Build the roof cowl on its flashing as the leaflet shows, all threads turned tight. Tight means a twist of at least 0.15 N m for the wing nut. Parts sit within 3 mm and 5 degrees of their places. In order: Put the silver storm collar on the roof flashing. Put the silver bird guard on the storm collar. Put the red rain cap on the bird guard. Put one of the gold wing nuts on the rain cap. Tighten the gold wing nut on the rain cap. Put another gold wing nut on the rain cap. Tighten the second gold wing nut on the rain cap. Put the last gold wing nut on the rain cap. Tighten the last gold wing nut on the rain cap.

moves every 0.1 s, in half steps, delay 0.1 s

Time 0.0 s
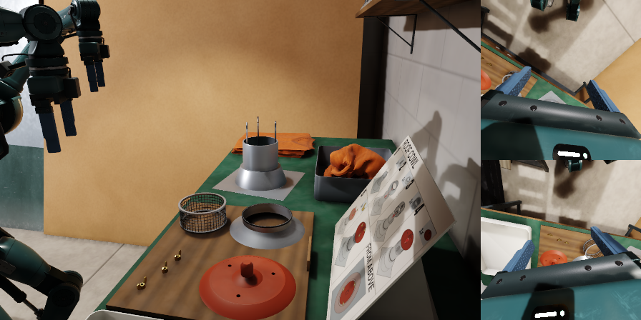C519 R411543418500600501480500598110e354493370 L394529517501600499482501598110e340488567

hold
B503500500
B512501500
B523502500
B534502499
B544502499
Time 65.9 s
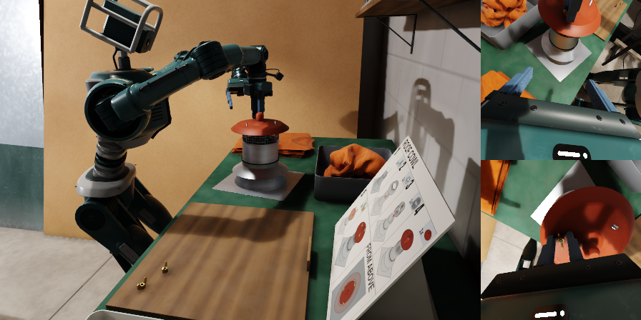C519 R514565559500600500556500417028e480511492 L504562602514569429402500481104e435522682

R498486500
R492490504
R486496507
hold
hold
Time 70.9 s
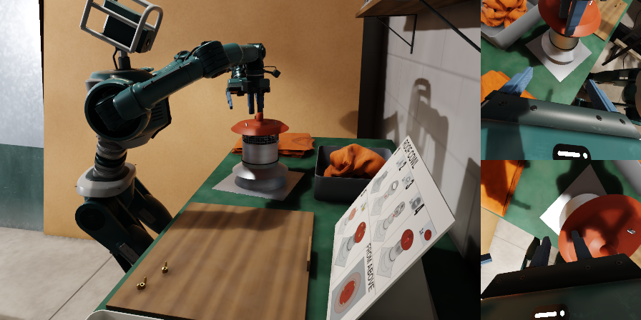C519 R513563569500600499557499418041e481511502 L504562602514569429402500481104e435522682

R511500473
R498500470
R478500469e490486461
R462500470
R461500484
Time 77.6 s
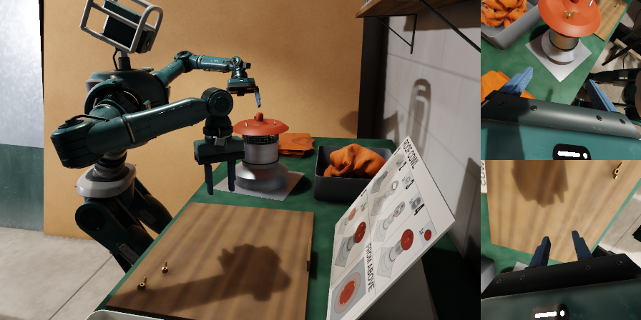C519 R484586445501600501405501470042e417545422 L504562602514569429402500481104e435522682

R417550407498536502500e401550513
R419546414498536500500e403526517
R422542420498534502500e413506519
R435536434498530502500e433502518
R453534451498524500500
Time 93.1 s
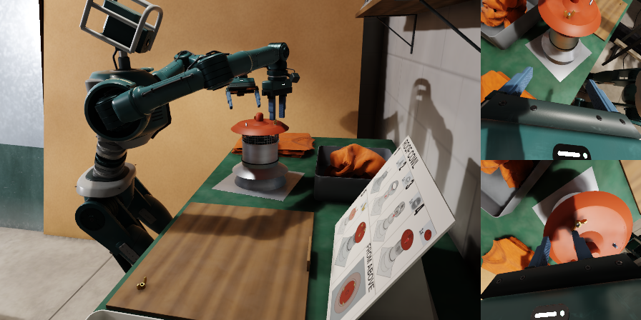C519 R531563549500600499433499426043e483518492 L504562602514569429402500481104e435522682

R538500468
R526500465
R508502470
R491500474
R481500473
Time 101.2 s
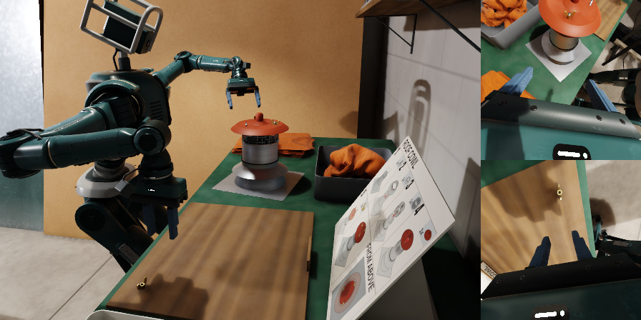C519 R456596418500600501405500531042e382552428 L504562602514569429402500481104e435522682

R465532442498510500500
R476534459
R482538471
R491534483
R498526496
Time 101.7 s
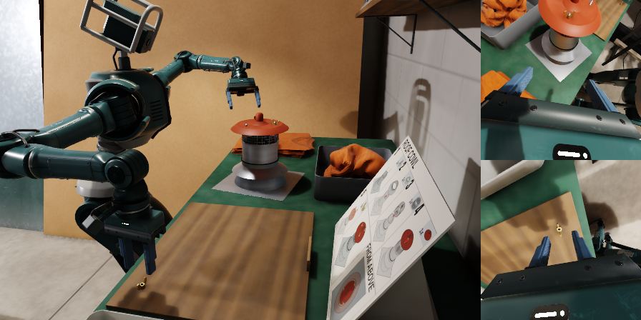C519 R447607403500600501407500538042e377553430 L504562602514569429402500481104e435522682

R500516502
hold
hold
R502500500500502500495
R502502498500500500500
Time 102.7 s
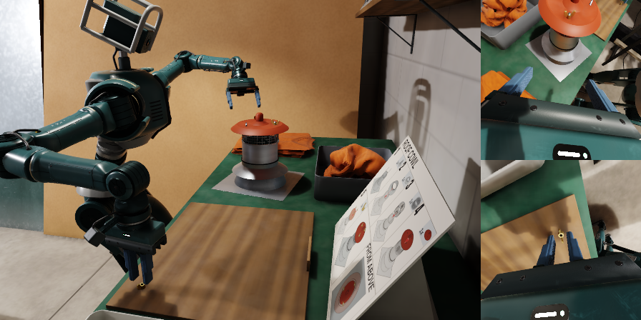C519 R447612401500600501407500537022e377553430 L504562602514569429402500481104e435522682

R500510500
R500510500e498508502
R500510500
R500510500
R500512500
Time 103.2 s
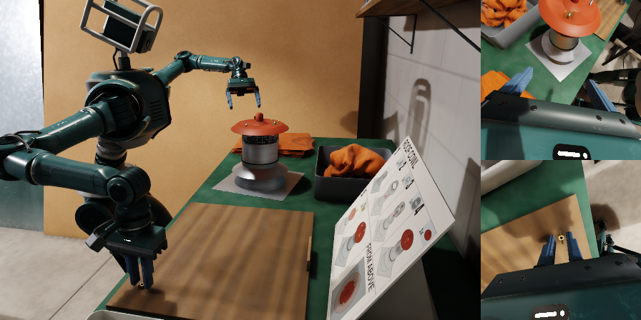C519 R447615401500600501407500537022e378554430 L504562602514569429402500481104e435522682

R500512500
R500510500
R498510500
R500500500
hold
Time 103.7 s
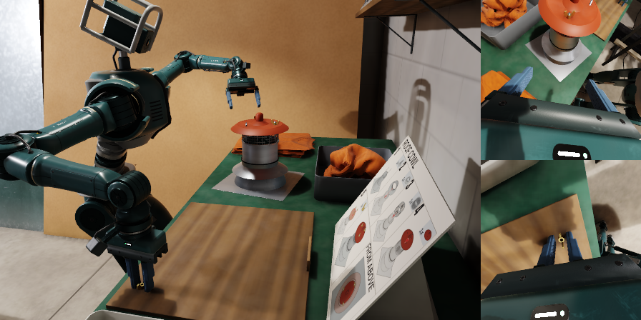C519 R447617401501600500407501537022e378554430 L504562602514569429402500481104e435522682

R500500500
hold
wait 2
R500500498500500500478
hold
R498500500
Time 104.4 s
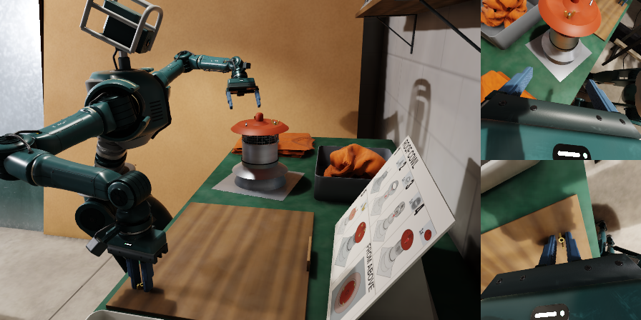C519 R447617401500600501407500537014e378554430 L504562602514569429402500481104e435522682

hold
R500500500
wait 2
R500490500
R502476504
R507462518498498500500
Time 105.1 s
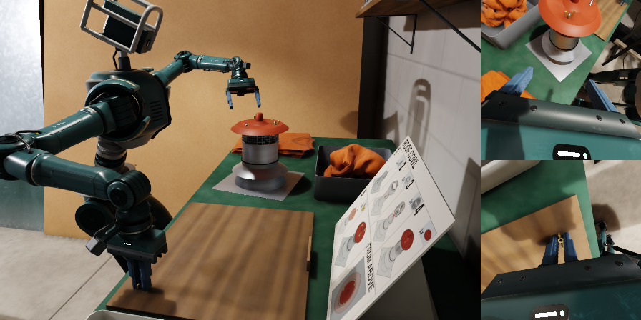C519 R447616401500600501407500537012e378554430 L504562602514569429402500481104e435522682

R516452537500492500500
R529450566502472500500e508500496
R539450590502450500500e516500493
R543450602500444500500e523494489
R544452609500446500500e539492484
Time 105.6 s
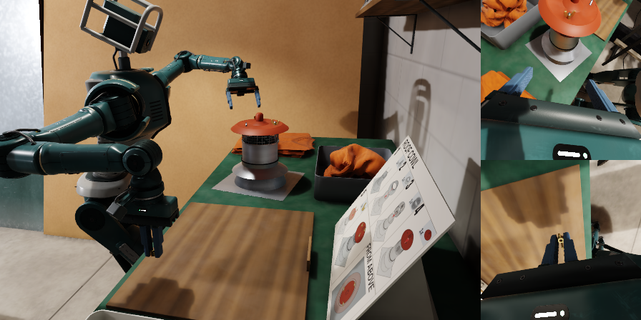C519 R453603415500600500401500516012e379553429 L504562602514569429402500481104e435522682

R548452611502448500500e553492479
R548452613502448500500e569492478
R548452615502448500500
R548450613502448500500
R548452613502448500500
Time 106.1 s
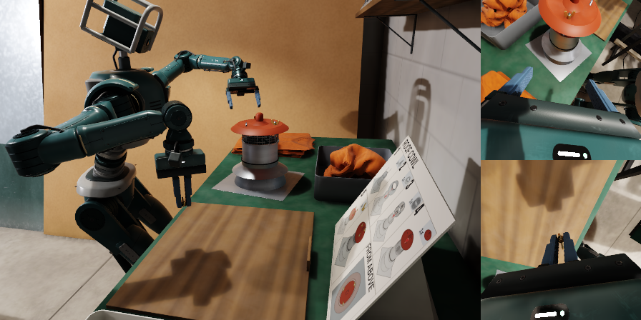C519 R465590446500600499406500466012e395550424 L504562602514569429402500481104e435522682

R546452613502448500500
R546452613502448500500
R548450615502448500500
R548450613502448500500
R548452613502448500500e626452549
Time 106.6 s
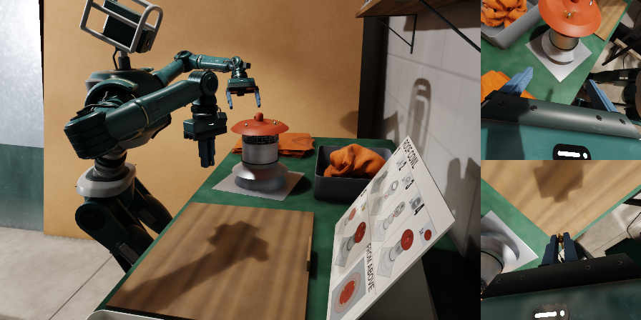C519 R476577474500600499431499428012e428540424 L504562602514569429402500481104e435522682

R546452613502450500500e613448558
R546452613502448498500e606450572
R546454613502446498500e598456581
R546458613502444500500
R546468611500448500500
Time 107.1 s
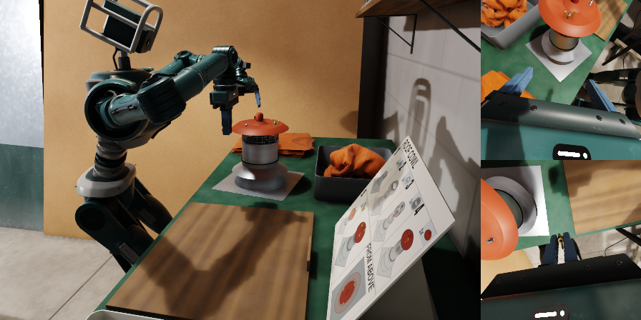C519 R490562508500600500480500402012e460526442 L504562602514569429402501481104e435522682

R542480604500454498500
R535490586502460498500
R527498562502466498500
R518504539502480498500
R511508523
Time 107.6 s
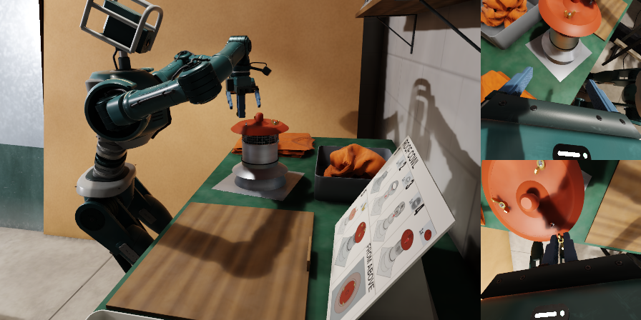C519 R500557533500600500523500403012e476522465 L505562602514569429402500481104e435522682

R505506510
hold
hold
R500500498
hold
hold
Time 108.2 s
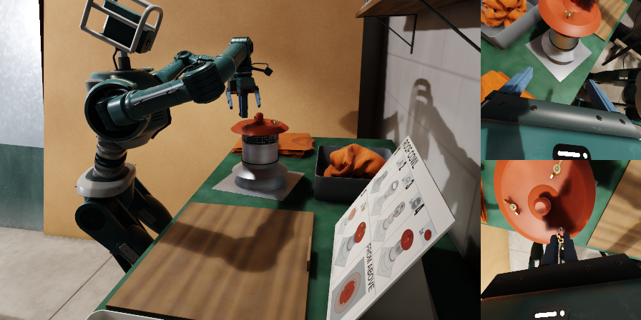C519 R501558537501600500525500403012e478522467 L504562602514569429402500481104e435522682

R502502500
R504506500
R506508500
R508508500
R508508500
R506508500
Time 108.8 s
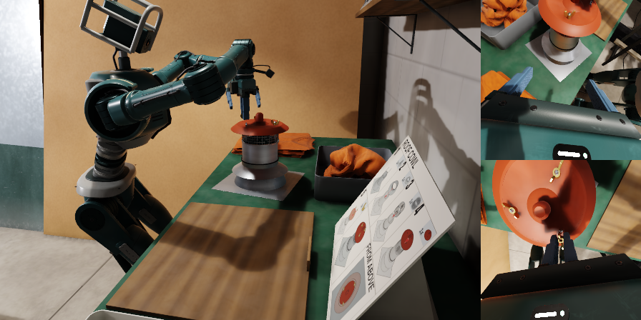C519 R503560537501600500525500403012e478523468 L504562602514569429402500481104e435522682

R506508500
R504508500
R500508500
R498508500
R500506500
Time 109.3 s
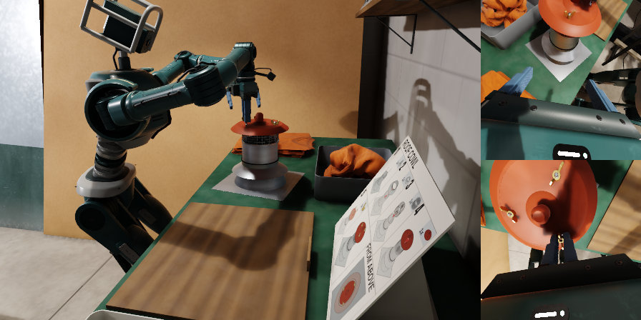C519 R504562537501600500525500403012e479524468 L505562602514569429402500481104e435522682

R500504500
R500504500
hold
R500504498
R500506498
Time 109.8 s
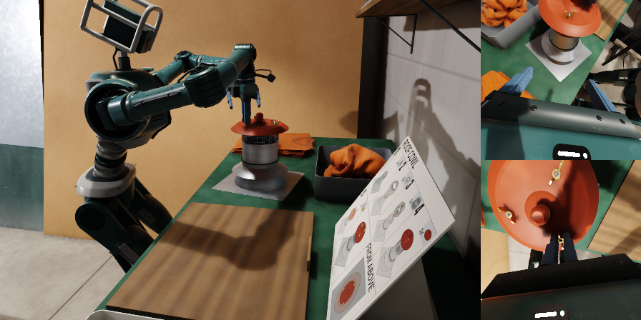C519 R504563537501600501525500403012e479525467 L504562602514569429402500481104e435522682

R500508498
R500498498
hold
hold
hold
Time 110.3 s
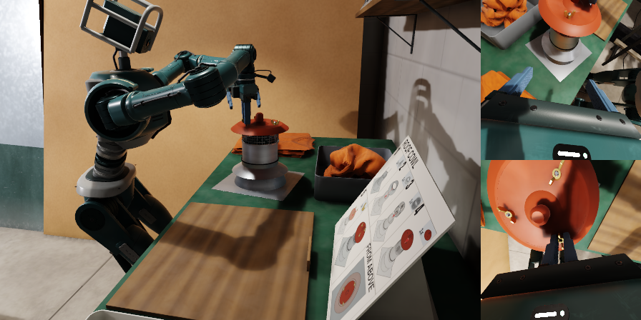C519 R504563537501600501525501403012e479525467 L504562602514569429402500481104e435522682

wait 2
R500500498
R500504498
R500506498
R500508498
R500506498
R500504498
hold
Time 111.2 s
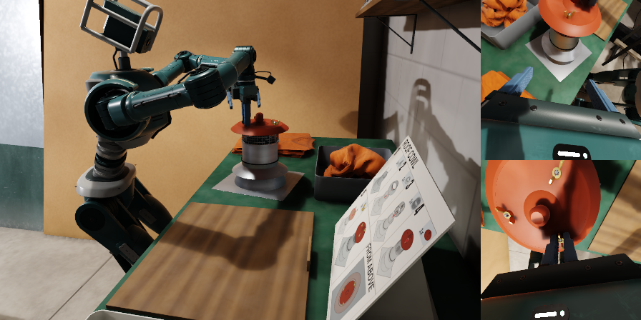C519 R504565537501600501525501403012e479525467 L504562602514569429402500481104e435522682

hold
R500500498498538500500
R500500498498578500500
R500500498500590500500
R500500498500586500500
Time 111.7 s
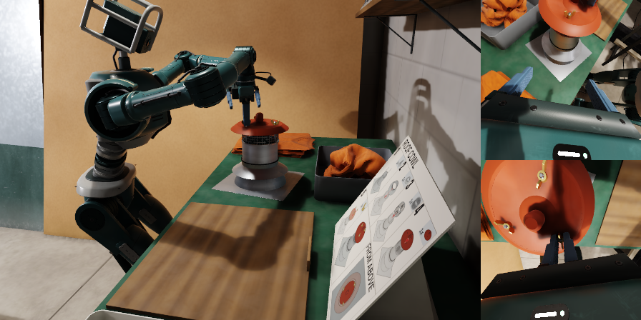C519 R504565537501600500497500400012e479524467 L504562602514569429402500481104e435522682

R502500498500554500500
R502500498500518500512
hold
hold
R500500500
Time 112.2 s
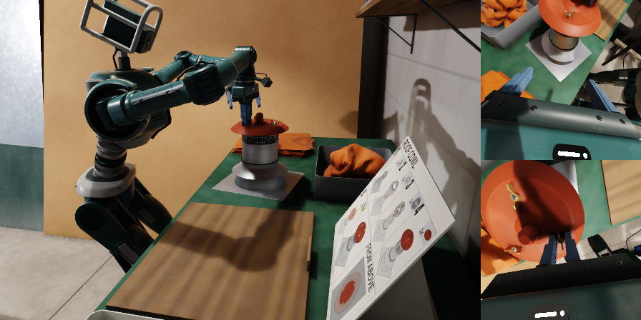C519 R504565536501600500457500410021e478523467 L504562602514569429402500481104e435522682

R498498500500500500519
R498492500500500502500
R500486500
R500490492
R501496484
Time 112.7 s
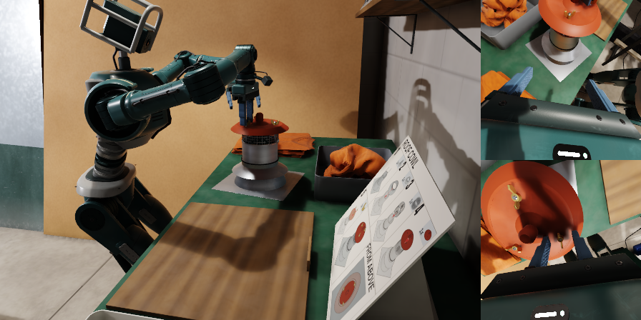C519 R504563536500600500457500410043e478523467 L504562602514569429402500481104e435522682

R501500488
hold
hold
R511500485
R518500471
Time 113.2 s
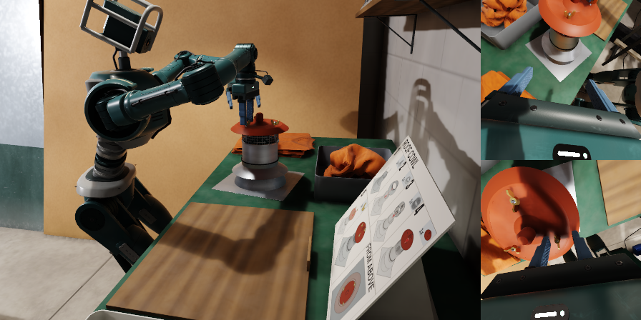C519 R504563534500600500457500410043e477523466 L504562602514569429402500481104e435522682

R506500466500498500500
R492500470
R481500477
R475500489
R464500504
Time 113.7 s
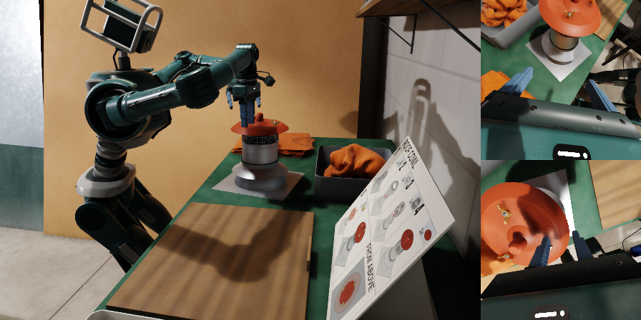C519 R504563527500600500458500409043e474524460 L504562602514569429402500481104e435522682

R455500520
R465500526500500502500e503486512
R483500527
R500500528
R512500531
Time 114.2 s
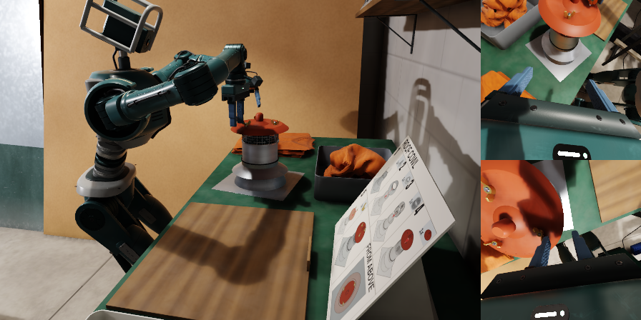C519 R496563530500600500457500410042e474522461 L504562602514569429402500481104e435522682

R519500525
R525500513
R538500494
R545502480
R535502474
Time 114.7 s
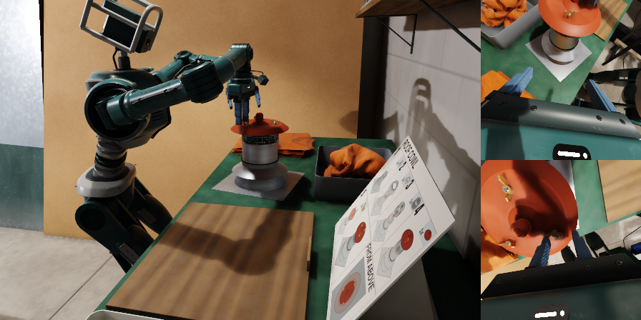C519 R501563535499600500458499409043e477522466 L504562602514569429402500481104e435522682

R515500473
R500500472
R490500471
R481500477
R475500487
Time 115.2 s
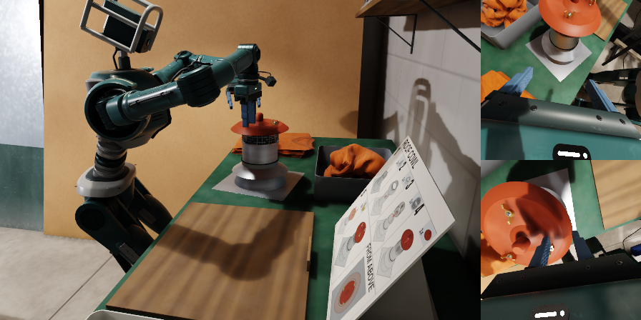C519 R505563529499600500457500409043e475523461 L504562602514569429402500481104e435522682

R462500504
R455500520
R465498526
R483498527
R500500530
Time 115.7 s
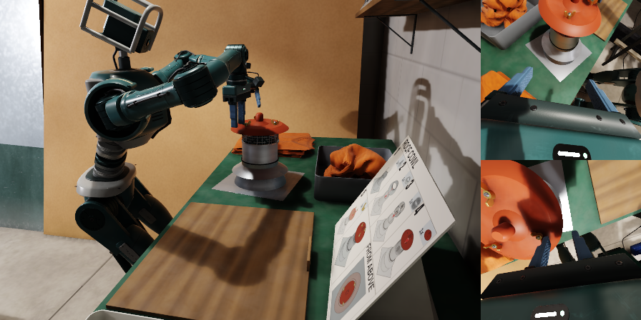C519 R496563529500600500457500410042e474523459 L504562602514569429402500481104e435522682

R512500531
R519502523
R525502513
R538502496
R545500480
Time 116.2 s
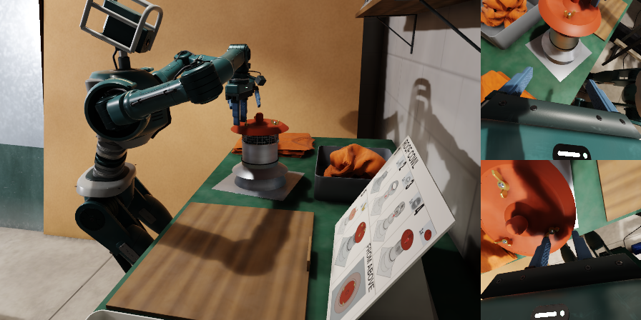C519 R498563535499600500457499410042e477522466 L504562602514569429402500481104e435522682

R533500474
R515502473
R500500470
R490500469
R481500477
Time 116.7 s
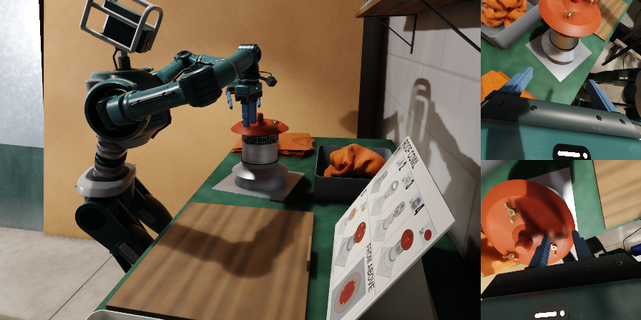C519 R506563530499600500458500409043e476524462 L504562602514569429402500481104e435522682

R475500489
R464500506
R455500520
R465500524
R483498527e507488518
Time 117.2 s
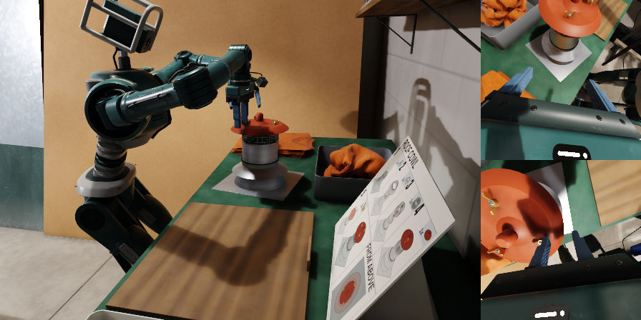C519 R498563528500600500457500410043e474524459 L505562602514569429402500481104e435522682

R500500530e511488525
R510500531
R519500523
R525500513
R536502496
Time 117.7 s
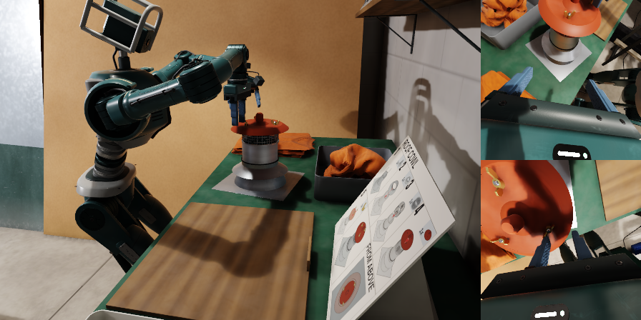C519 R498563535499600500457499410042e476522465 L504562602514569429402500481104e435522682

R545502480
R535502474
R515500473
R500500472
R490500471
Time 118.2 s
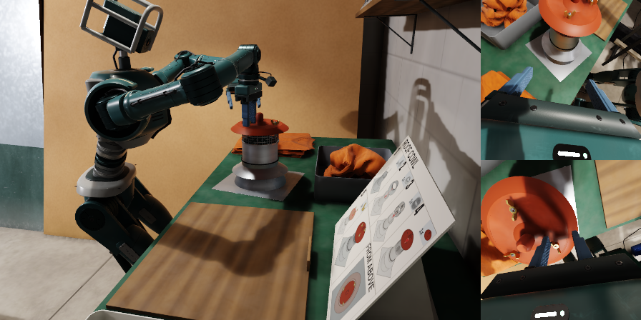C519 R506564532499600500458500409043e476523464 L505562602514569429402500481104e435522682

R481500477
R475500487
R464500504
R455500520
R465498526
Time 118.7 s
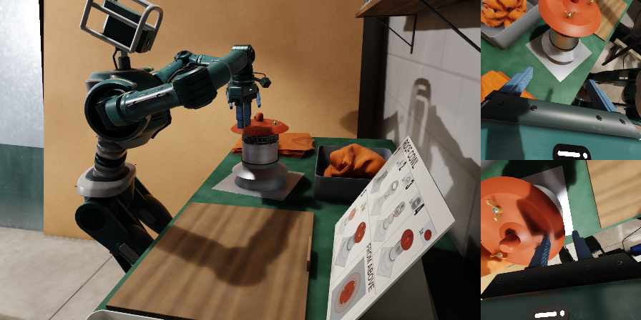C519 R500564527500600500457500410043e473523458 L505562602514569429402500481104e435522682

R483498527
R500500530
R510502531
R519502523
R525500513
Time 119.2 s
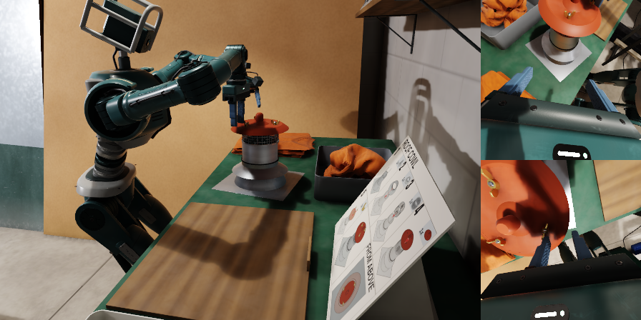C519 R497564534499600500457500410042e476522463 L504562602514569429402500481104e435522682

R528500500
R526502493
R520502501
R513500513
R505500512
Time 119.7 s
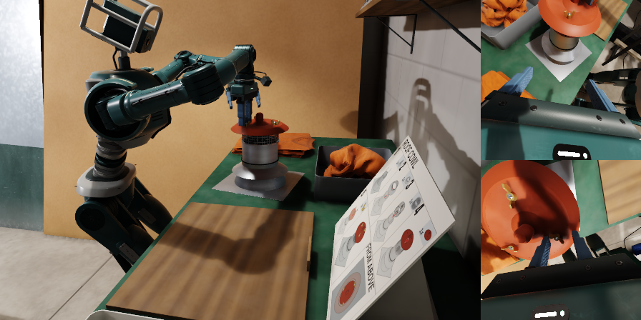C519 R503564535499600500458500409043e478523466 L504562602514569429402500481104e435522682

hold
hold
R500500498500500500470
hold
hold
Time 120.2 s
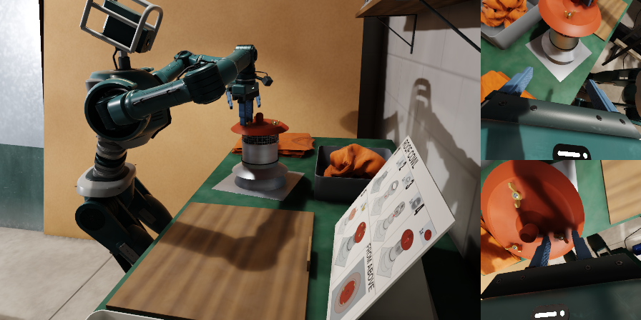C519 R504564537499600500457500410042e478523468 L504562602514569429402500481104e435522682

hold
R498500500
hold
R498500500500504500500
R498500500500530500500
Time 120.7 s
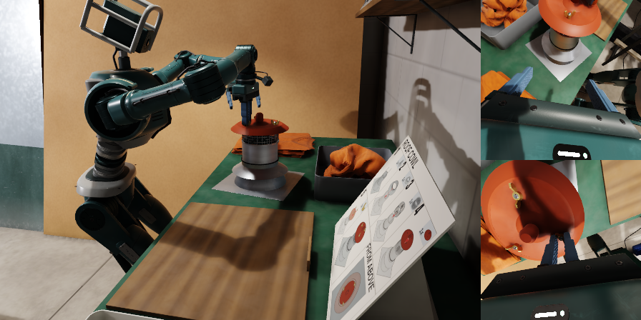C519 R504564537499600500458500409014e478523468 L505562602514569429402500481104e435522682

R500500500500556500500
R500500500500566500500e494482502
R500500500500564500500
R500500502500540500500
hold
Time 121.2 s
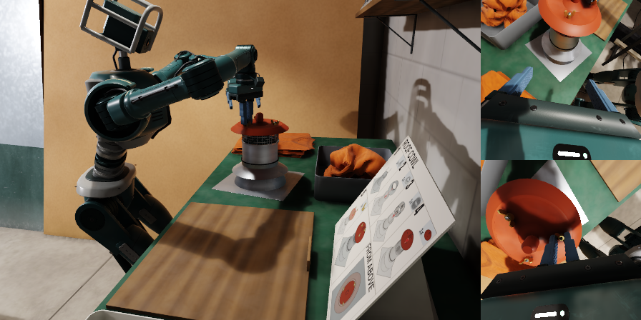C519 R504564537500600500422500438015e477520467 L504562602514569429402500481104e435522682

hold
R500498502500502500509
hold
hold
R500500500
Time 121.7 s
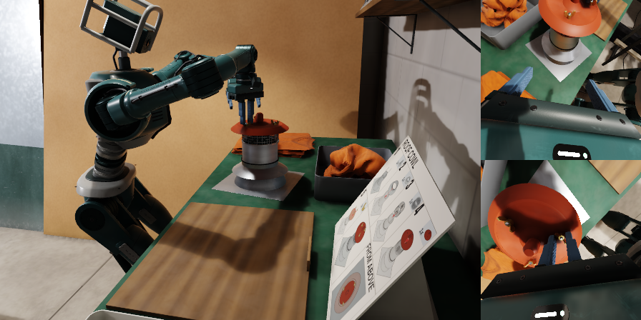C519 R504564537499600500418500443024e477519468 L505562602514569429402500481104e435522682

R500500498500500500503
R500492498
R500480500500500500510
R500462502
R498446500500500500514
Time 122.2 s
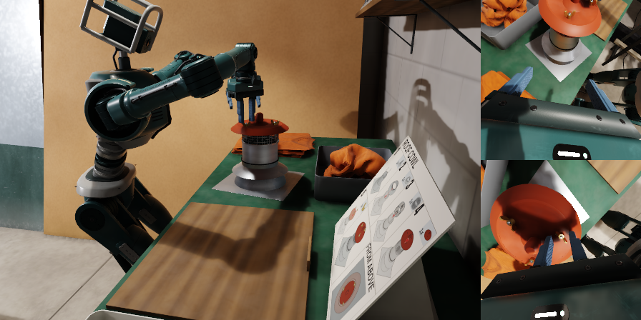C519 R504562537499600500418500443031e477518468 L505562602514569429402500481104e435522682

R490438497
R480438497
R458444492e476462491
R437454489e463454478
R419460486
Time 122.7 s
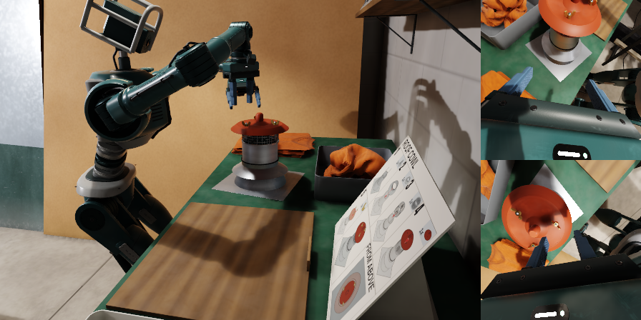C519 R498546536500600500418500443050e473510468 L505562602514569429402500481104e435522682

R413466483
R423474484
R439480489
R460486492
R476492495
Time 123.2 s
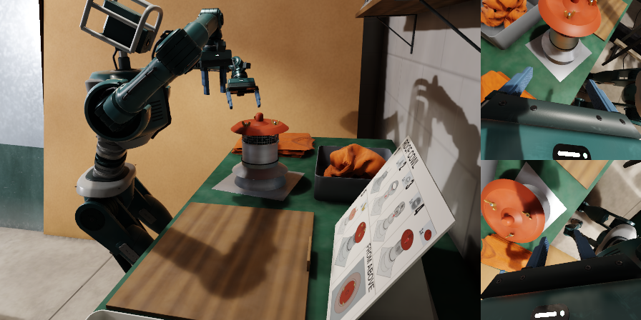C519 R477537532500600500418500443050e465504461 L504562602514569429402500481104e435522682

R488498497
hold
hold
hold
hold
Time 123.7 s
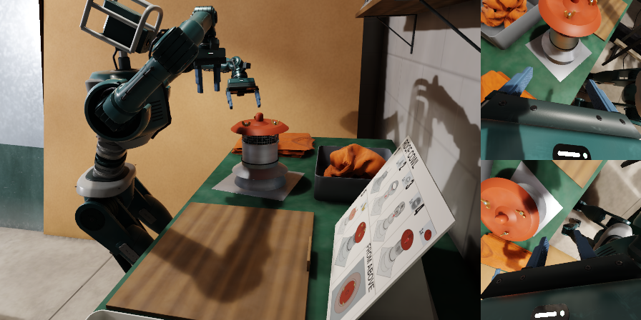C519 R474536531500600500418500443050e463503460 L504562602514569429402500481104e435522682

hold
hold
hold
hold
hold
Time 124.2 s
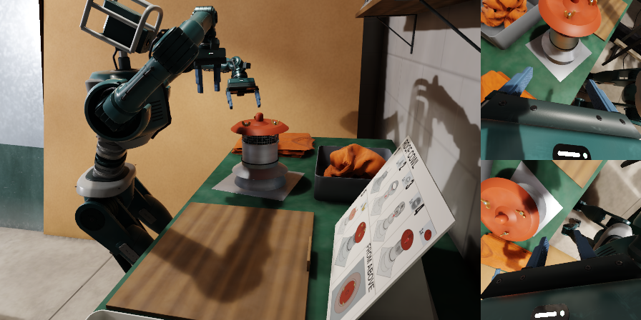C519 R474536531500600500418499443050e463503460 L504562602514569429402500481104e435522682

done
